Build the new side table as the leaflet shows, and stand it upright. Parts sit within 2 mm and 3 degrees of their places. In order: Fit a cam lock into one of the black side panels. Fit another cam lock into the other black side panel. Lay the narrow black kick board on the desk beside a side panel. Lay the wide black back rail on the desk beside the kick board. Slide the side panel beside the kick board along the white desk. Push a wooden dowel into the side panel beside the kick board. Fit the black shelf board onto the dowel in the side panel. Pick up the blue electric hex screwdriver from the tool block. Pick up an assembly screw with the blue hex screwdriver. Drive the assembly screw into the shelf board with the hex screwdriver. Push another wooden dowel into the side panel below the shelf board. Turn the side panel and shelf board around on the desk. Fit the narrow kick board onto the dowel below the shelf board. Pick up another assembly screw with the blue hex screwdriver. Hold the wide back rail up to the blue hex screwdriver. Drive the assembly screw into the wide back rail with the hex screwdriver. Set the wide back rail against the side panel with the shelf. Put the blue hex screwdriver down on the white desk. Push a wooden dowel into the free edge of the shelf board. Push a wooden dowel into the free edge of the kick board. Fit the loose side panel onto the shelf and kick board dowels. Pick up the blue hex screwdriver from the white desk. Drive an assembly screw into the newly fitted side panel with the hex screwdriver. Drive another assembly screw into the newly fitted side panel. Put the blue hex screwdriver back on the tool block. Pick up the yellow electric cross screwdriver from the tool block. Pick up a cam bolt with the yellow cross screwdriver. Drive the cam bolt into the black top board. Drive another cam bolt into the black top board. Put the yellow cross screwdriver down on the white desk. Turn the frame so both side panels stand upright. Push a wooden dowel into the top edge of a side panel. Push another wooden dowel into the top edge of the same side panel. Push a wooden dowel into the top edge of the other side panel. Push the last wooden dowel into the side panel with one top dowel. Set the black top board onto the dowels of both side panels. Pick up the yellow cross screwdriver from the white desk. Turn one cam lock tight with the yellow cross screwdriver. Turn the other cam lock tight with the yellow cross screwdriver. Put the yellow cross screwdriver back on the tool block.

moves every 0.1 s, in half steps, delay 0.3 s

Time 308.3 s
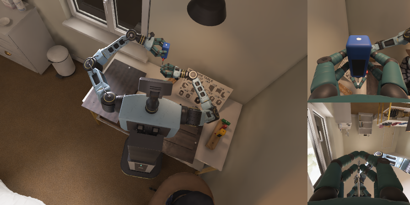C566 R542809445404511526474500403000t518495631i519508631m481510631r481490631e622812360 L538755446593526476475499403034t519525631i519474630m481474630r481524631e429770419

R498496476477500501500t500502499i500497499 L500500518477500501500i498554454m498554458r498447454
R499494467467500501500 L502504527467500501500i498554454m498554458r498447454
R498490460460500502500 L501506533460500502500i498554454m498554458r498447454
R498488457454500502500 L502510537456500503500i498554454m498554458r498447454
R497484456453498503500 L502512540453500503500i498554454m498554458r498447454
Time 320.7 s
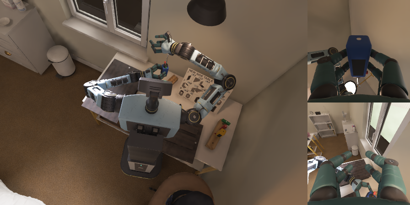C566 R521727437432543560566500575030t518477631i519523631m481523631r481477631e622743386 L544801438596474514486500599034t519525631i519474630m481474630r481524631e422807398

L559414424i498554454m498554459r498447453
L556418427i498554453m498554458r498447453
L552424431i498554453m498554458r498447453
L544436440i498554454m498554459r498447453
L534446450i498554454m498554459r498447453
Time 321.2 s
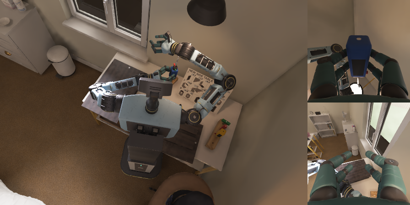C566 R521727437432543560566500575030t518477631i519523631m481523631r481477631e622743386 L557785423596474514486500599034t519525631i519474630m481474630r481524631e431813398

L523462465i498554453m498554458r498447452
Li498554453m498554458r498447452
Li498554454m498554459r498447453
L499496496i498554454m498554459r498447453
Li498554453m498554458r498447452
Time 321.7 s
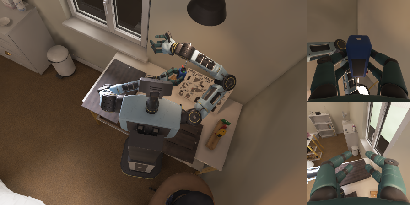C566 R522727437432542560566500575030t518477631i519523631m481523631r481477631e622743386 L566772412595474514486500599034t519525631i519474630m481474630r481524631e444819398

Li498554453m498554458r498447452
Li498554453m498554458r498447452
Li498554453m498554458r498447452 B499502495
Li498554453m498554458r498447452 B498504487
Li498554453m498554458r498447452 B496508478
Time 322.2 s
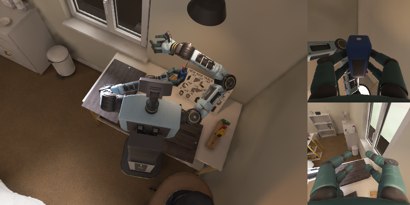C566 R521727437432542560566500575030t518477631i519523631m481523631r481477631e622743386 L566771411595474514486500599034t519525631i519474630m481474630r481524631e445819398

Li498554453m498554458r498447452 B495511469
Li498554453m498554458r498447452 B493514460
Li498554453m498554458r498447452 B492517452
Li498554453m498554458r498447452 B490520445
Li498554453m498554458r498447452 B490522438
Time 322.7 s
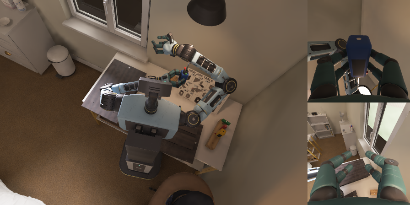C566 R525727436436542564570500571030t518477631i519523631m481523631r481477631e622743379 L568771407596474508491500600034t519525631i519474630m481474630r481524631e446819401

Li498554453m498554458r498447452 B489524432
Li498554453m498554458r498447452 B488527426
Li498554453m498554458r498447452 B487529421
Li498554453m498554458r498447452 B487530418
Li498554453m498554458r498447452 B487530415
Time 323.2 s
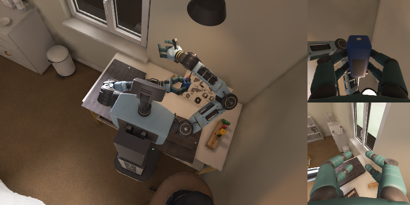C566 R534727429450542575583500555030t518477631i519523631m481523631r481477631e618743354 L571771392596474489512500599034t519525631i519474630m481474630r481524631e451819411

Li498554453m498554458r498447452 B487531413
Li498554453m498554458r498447452 B487532412
Li498554453m498554458r498447452 B486532413
Li498554453m498554458r498447452 B486531414
Li498554453m498554458r498447452 B487530416
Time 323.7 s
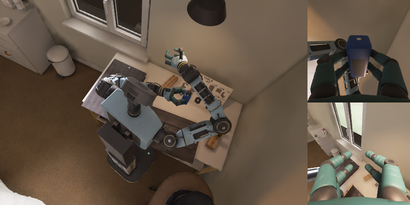C566 R546727417474542587596500529030t518477631i519523631m481523631r481477631e604743320 L570771370588474462540500592034t519525631i519474630m481474630r481524631e460819424

Li498554453m498554458r498447452 B488529419
Li498554453m498554458r498447452 B488528422
Li498554453m498554458r498447452 B488526427
Li498554453m498554458r498447452 B489524433
Li498554454m498554459r498447453 B490522440
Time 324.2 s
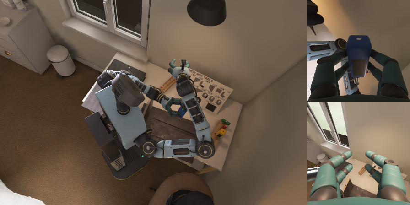C566 R553727401501542591600500499030t518477631i519523631m481523631r481477631e580743292 L562771349573474437566500576034t519525631i519474630m481474630r481524631e474819433

Li498554454m498554459r498447453 B491519447
Li498554453m498554458r498447452 B492516454
Li498554453m498554458r498447452 B494513462
Li498554453m498554458r498447452 B495510471
Li498554453m498554459r498447452 B497507480
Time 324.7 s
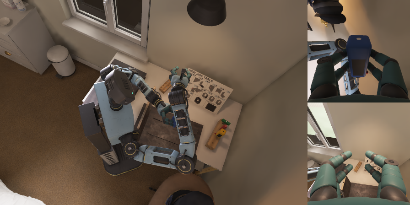C566 R555727388522542588597500476030t518477631i519523631m481523631r481477631e556743275 L552771336556474422581500558034t519525631i519474630m481474630r481524631e486819437

Li498554453m498554459r498447452 B498504489
Li498554453m498554459r498447452 B498500496
Li498554453m498554458r498447452 B493494500
Li498554453m498554459r498447452 B487486501
Li498554453m498554459r498447452 B479479500
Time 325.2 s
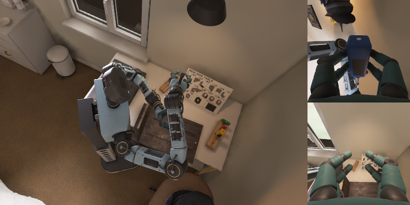C566 R555727382530542585594500466030t518477631i519523631m481523631r481477631e545743270 L548771331549474417586500550034t519525631i519474630m481474630r481524631e491819438

Li498554453m498554459r498447452 B472472500
Li498554453m498554459r498447452 B465466500
Li498554453m498554459r498447452 B460460500
Li498554453m498554459r498447452 B456455500
Li498554453m498554459r498447452 B453452500
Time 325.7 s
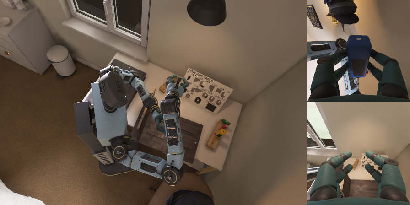C566 R550728374530543585594500466030t518477631i519523631m481523631r481477631e539742260 L542771322549474417586501550034t519525631i519474630m481474630r481524631e485819429

Li498554453m498554459r498447452 B451450500
Li498554453m498554459r498447452 B449449500
Li498554453m498554459r498447452 B449448500
Li498554453m498554459r498447452 B449449500
Li498554453m498554459r498447452 B452452500
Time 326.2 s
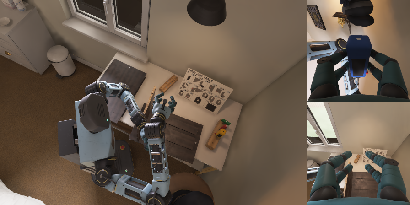C566 R534727349530543585594500466030t518477631i519523631m481523631r481477631e522743233 L527771297549474417586500550034t519525631i519474630m481474630r481524631e468819402

Li498554453m498554459r498447452 B455455500
Li498554453m498554459r498447452 B459459499
Li498554453m498554459r498447452 B464464500
Li498554453m498554459r498447452 B471470500
Li498554453m498554459r498447452 B478477500
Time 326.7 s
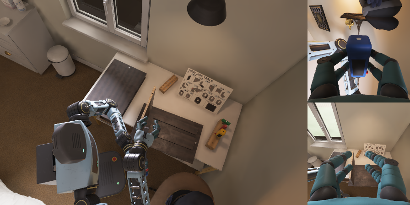C566 R515727317530542585594500466030t518477631i519523631m481523631r481477631e503743203 L507771266549474417586500550034t519525631i519474630m481474630r481524631e449819371

Li498554453m498554459r498447452 B484484500
Li498554453m498554459r498447452 B491492500
Li498554453m498554459r498447452
Li498554453m498554459r498447452
Li498554453m498554459r498447452
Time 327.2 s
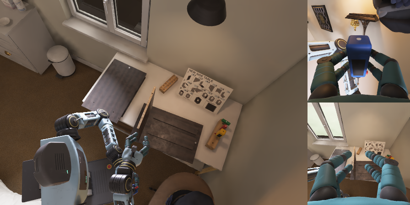C566 R503727297530542585594500466030t518477631i519523631m481523631r481477631e493743186 L495771246549474417586500550034t519525631i519474630m481474630r481524631e438819355

Li498554453m498554459r498447452
Li498554453m498554459r498447452
Li498554453m498554459r498447452
Li498554453m498554459r498447452
Li498554453m498554459r498447452
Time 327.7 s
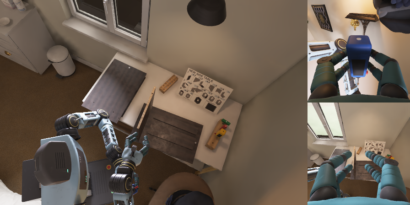C566 R503728298530543585594500466030t518477631i519523631m481523631r481477631e492743185 L495771246549474417586501550034t519525631i519474630m481474630r481524631e438819354

Li498554453m498554459r498447452
Li498554453m498554459r498447452
Li498554453m498554459r498447452
Li498554453m498554459r498447452
Li498554453m498554459r498447452
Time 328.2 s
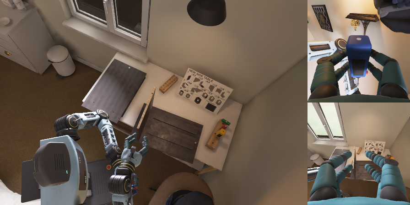C566 R502727297530542585594500466030t518477631i519523631m481523631r481477631e492743185 L495771246549474417586500550034t519525631i519474630m481474630r481524631e438819354

R496500501 L497500500i498554453m498554459r498447452
R497506503e501508502 L498504501i498554453m498554459r498447452e503504500
R498514501e501516502 L498512501i498554453m498554459r498447452e503512500
R497522500e500526500 L496520501i498554453m498554459r498447452e503522500
R497530500e500532500 L496528501i498554453m498554459r498447452e503530500
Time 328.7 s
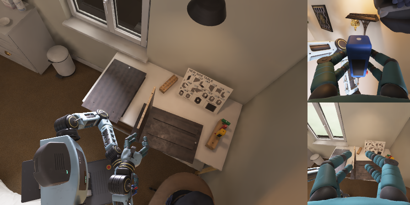C566 R502727297530542585594500466030t518477631i519523631m481523631r481477631e492743185 L495771246549474417586500550034t519525631i519474630m481474630r481524631e438819354

R496538501e500540500 L497538500i498554453m498554459r498447452e503538500
R496546501e501548502 L497546500i498554453m498554459r498447452e503546500
R496554501e501556502 L497554500i498554453m498554459r498447452e500552500
R496562501e502560499 L496560501i498554453m498554459r498447452e498556501
R497566500e500562497 L497564500i498554453m498554459r498447452e496558501
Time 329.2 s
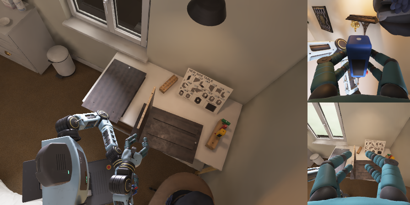C566 R503732297530542585594500466030t518477631i519523631m481523631r481477631e492747185 L495776246549474417586500550034t519525631i519474630m481474630r481524631e438824354

R497564500e500562497 L497562500i498554453m498554459r498447452e497556503
R497558500e502558499 L497556500i498554453m498554459r498447452e500554500
R496552501e501556502 L497554500i498554453m498554459r498447452e501552502
R496552501e501554502 L497552500i498554453m498554459r498447452e503552500
R496550501e501554502 L496550501i498554453m498554459r498447452e503552500
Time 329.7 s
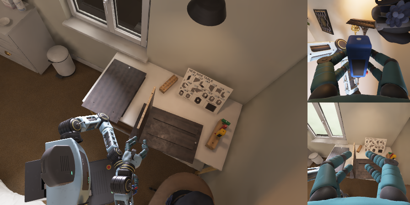C566 R503745297530543585594500466030t518477631i519523631m481523631r481477631e492759185 L495789246548474417586500550034t519525631i519474630m481474630r481524631e437835354

R496552501e500554500 L496550501i498554453m498554459r498447452e503554500
R497554500e500556500 L496552501i498554453m498554459r498447452e503554500
R497556500e500558500 L497556500i498554453m498554459r498447452e502556499
R497554500e501558502 L497554500i498554453m498554459r498447452e503554500
R496556501e501558502 L497556500i498554453m498554459r498447452e502554499
